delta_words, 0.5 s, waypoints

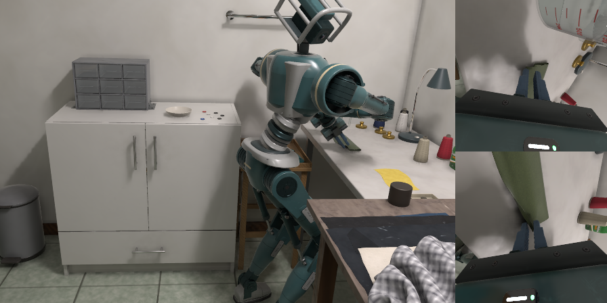R 570 626 1832, 65 76 4, 76 -65 5, 12. L 553 626 2025, 64 77 3, 76 -64 6, 12. Base. Camera 1416, 1 35 94, 100 -4 0

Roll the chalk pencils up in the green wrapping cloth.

R left 20 up 4 near 2 L left 20 up 4 near 2 B500500500
